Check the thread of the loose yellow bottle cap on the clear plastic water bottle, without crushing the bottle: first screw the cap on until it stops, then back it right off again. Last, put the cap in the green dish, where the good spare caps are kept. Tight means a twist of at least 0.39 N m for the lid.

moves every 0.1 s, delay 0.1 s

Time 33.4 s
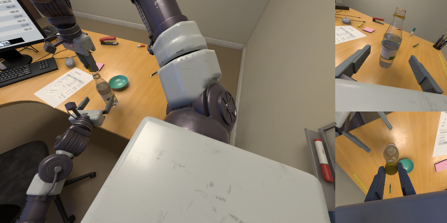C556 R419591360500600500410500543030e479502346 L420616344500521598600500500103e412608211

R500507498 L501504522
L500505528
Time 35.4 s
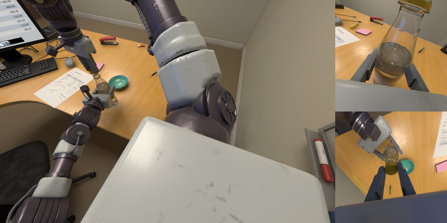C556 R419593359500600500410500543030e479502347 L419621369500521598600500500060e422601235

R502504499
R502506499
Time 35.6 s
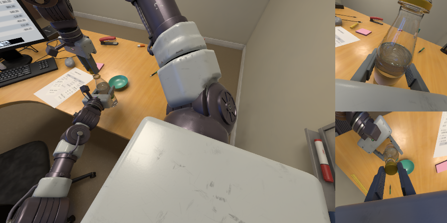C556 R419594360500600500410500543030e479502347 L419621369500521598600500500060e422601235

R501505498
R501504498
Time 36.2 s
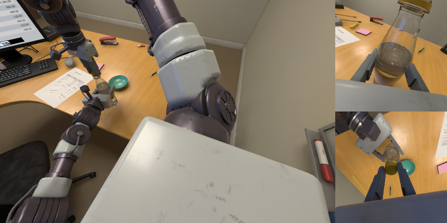C556 R420597359500600500410500543030e479504348 L419621369500521598600500500060e422601235

hold
hold
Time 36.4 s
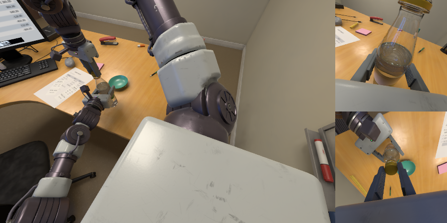C556 R420597359500600500410500543030e478504348 L419621369500521598600500500060e422601235

R501501499500500500504
R501503499500502500500
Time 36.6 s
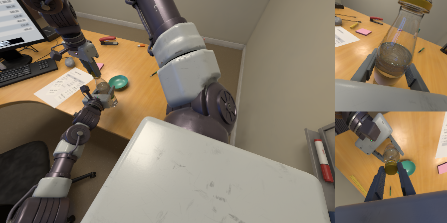C556 R420597359500600500410500543030e478504348 L419621369500521598600500500060e422602235

R501503499500510500500
R501502499500520500500
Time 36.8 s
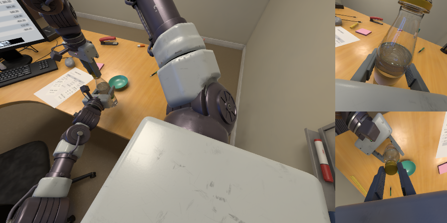C556 R419598359500600500411500545031e478505348 L419621369500521598600500500060e422602235

R501502499500534500500
R501502499500546500500
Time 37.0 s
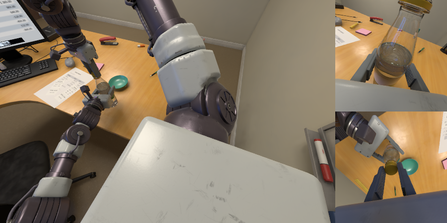C556 R419598360500600500418500558031e478505348 L419621369500521598600500500060e422602235

R501502499500555500500e499514508
R501502499500560500500
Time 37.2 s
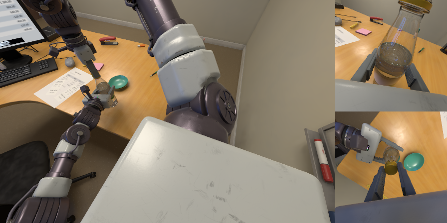C556 R419598359500600500441500581031e478506349 L419621369500521598600500500060e422602235

R502502499500561500500
R502502499500562500500e498506503
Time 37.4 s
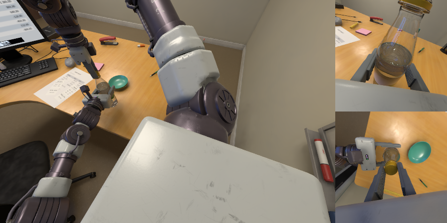C556 R419598359500600500477500597031e478508351 L419621369500521598600500500060e422601235

R502502499500562500500
R502502498500563500500e496503500
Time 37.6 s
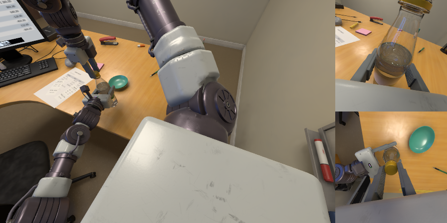C556 R419598360500600500517501598031e479509352 L419621369500521598600500500060e422602235

R501502498500562499500
R502502498500562499500e496501499
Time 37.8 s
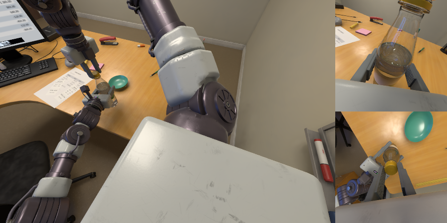C556 R419598359499600500555501583031e479510352 L419621369500521598600500500060e422601235

R501502498500562499500 L500499499
R502502498500563500500e496500499
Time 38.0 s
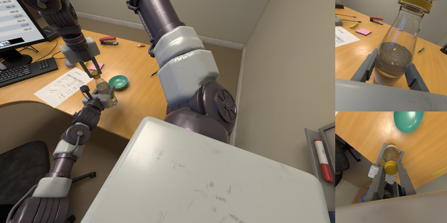C556 R419598359499600500584500555031e479510352 L419621369500521598600500500060e422602235

R502502498500563499500
R502502498500562499500e496502499
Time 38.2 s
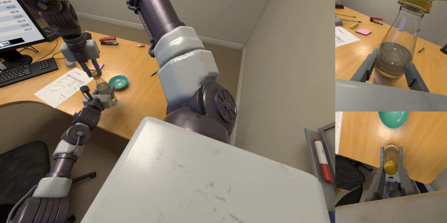C556 R419598359499600500599501516031e479510352 L419621369500521598600500500060e422602235

R501502498499562499500
R501502498499562500500e496502499
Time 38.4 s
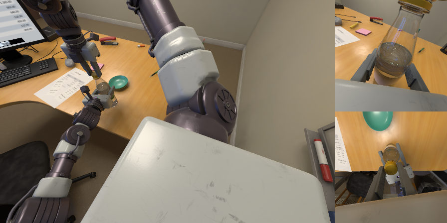C556 R419598359499600500597501476031e479510352 L419622369500521598600500500060e422602235

R501502498499563500500
R501502498499562500500e496501498
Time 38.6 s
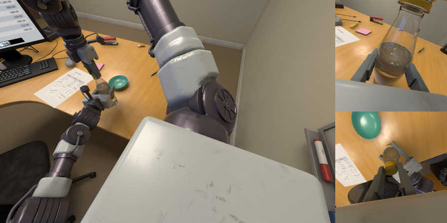C556 R419598359499600500579501439031e479510352 L419621369500521598600500500060e422601235

R501502498499561499500
R501502498499559500500e496503500
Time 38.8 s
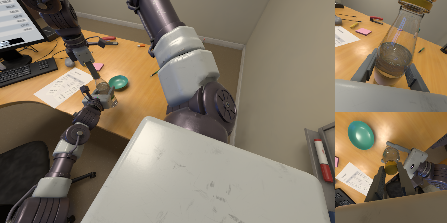C556 R419598360499600500549501413031e479510352 L419621369500521598600500500060e422601235

R501502498499554500500e497501499
R501502498499548500500
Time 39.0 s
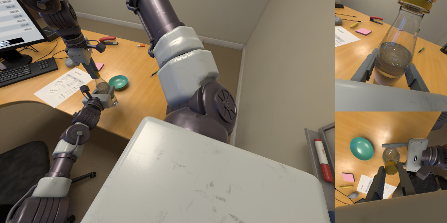C556 R419598360500600501513501401031e478510352 L419621369500521598600500500060e422601235

R501502498499541500500
R501501498499534500500
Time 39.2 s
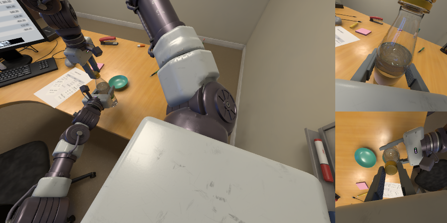C556 R419598360500600501483501401031e478509351 L419621369500521598600500500060e422601235

R501501498500528500500e497500499 L500499499501499500507
R501501499500524500500 L500499499501499500506
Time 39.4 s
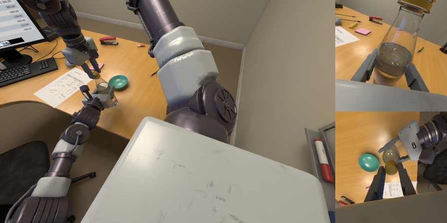C556 R419598359500600500464500407031e478510352 L419621369501521598600500499060e422601235

R501501499500516500500
L499499499500498500500
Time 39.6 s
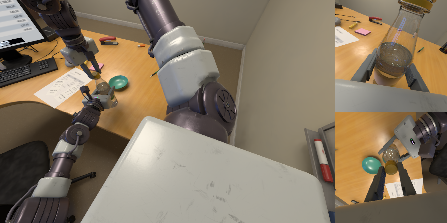C556 R419598359500600500452500413031e478510352 L419621369501521598600500499060e422601235

hold
hold
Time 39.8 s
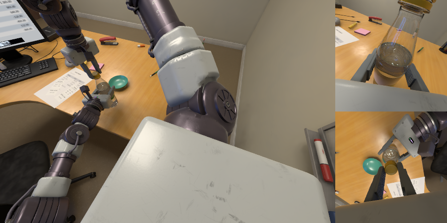C556 R419598360500600500449500414031e478510352 L419621369501521598600500499060e422601235

hold
hold
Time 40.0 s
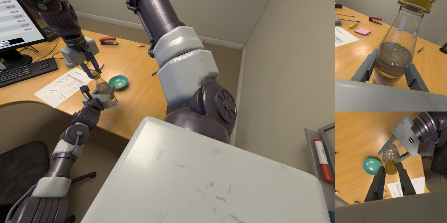C556 R419598359500600500449500414031e478510352 L419621369501521598600500499060e422601235

hold
hold
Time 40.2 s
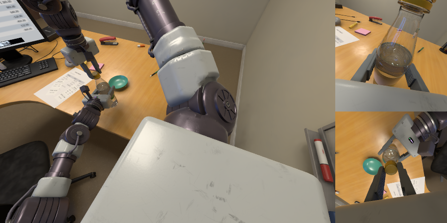C556 R419598359500600500449500414031e478510352 L419621369501521598600500499060e422601235

R502501499500504500500
R502501499500515500500
R502501499500524500500
